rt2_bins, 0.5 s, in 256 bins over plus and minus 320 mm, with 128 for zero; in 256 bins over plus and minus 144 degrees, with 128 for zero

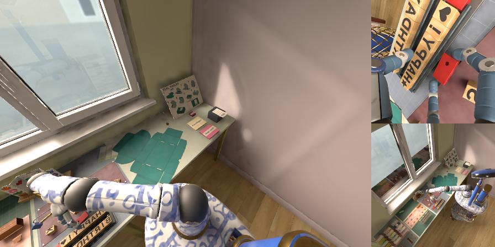R 433 368 793, -59 -1 -81, 81 -1 -59, 72, tips 0 -44 147, 38 22 146, -38 22 146. Base. Head -46 44. Camera -3 92 1537, 50 -52 -69, -72 -69 0

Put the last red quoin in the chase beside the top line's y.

0 128 128 126 128 128 128 140 128 130 128 126 127 128 130 127 128 128 128 128 128 128
